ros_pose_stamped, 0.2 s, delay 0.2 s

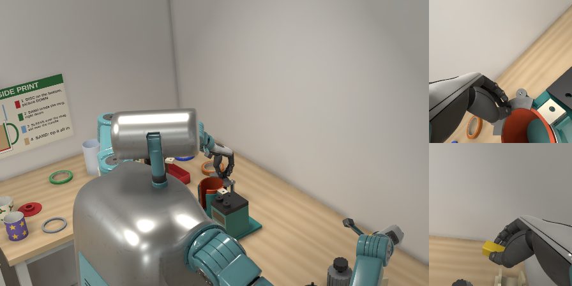R 538 -301 242, 29 59 -76, 95 -25 17, 19, tips 16 28 125, 21 62 126, 4 62 125. L 523 361 162, 0 0 -100, -100 5 0, 11, tips 16 -32 125, 24 -59 126, 7 -58 126. Base. Camera -453 -963 1172, 51 72 -47, 80 -60 -5
right_pose: {position: {x: 0.5377, y: -0.3012, z: 0.2418}, orientation: {x: -0.725, y: -0.593, z: -0.319, w: 0.143}}
right_gripper: {position: 0.0189}
right_thumb: {thumb_x: 0.0160, thumb_y: 0.0284, thumb_z: 0.1246}
right_index: {index_x: 0.0213, index_y: 0.0623, index_z: 0.1256}
right_middle: {middle_x: 0.0039, middle_y: 0.0623, middle_z: 0.1254}
left_pose: {position: {x: 0.5231, y: 0.3609, z: 0.1624}, orientation: {x: 0.690, y: -0.724, z: -0.001, w: 0.001}}
left_gripper: {position: 0.0115}
left_thumb: {thumb_x: 0.0161, thumb_y: -0.0317, thumb_z: 0.1248}
left_index: {index_x: 0.0241, index_y: -0.0585, index_z: 0.1257}
left_middle: {middle_x: 0.0071, middle_y: -0.0578, middle_z: 0.1257}
base: {forward: 0.0000, left: 0.0000, turn_left: 0.000}

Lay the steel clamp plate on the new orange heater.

right_pose: {position: {x: 0.5375, y: -0.3012, z: 0.2420}, orientation: {x: -0.725, y: -0.593, z: -0.319, w: 0.143}}
right_gripper: {position: 0.0039}
right_thumb: {thumb_x: 0.0160, thumb_y: 0.0444, thumb_z: 0.1196}
right_index: {index_x: 0.0202, index_y: 0.0528, index_z: 0.1226}
right_middle: {middle_x: 0.0039, middle_y: 0.0573, middle_z: 0.1234}
left_pose: {position: {x: 0.4947, y: 0.3207, z: 0.1867}, orientation: {x: 0.742, y: -0.670, z: 0.000, w: 0.001}}
left_gripper: {position: 0.0236}
left_thumb: {thumb_x: 0.0159, thumb_y: -0.0252, thumb_z: 0.1247}
left_index: {index_x: 0.0241, index_y: -0.0665, index_z: 0.1257}
left_middle: {middle_x: 0.0069, middle_y: -0.0663, middle_z: 0.1257}
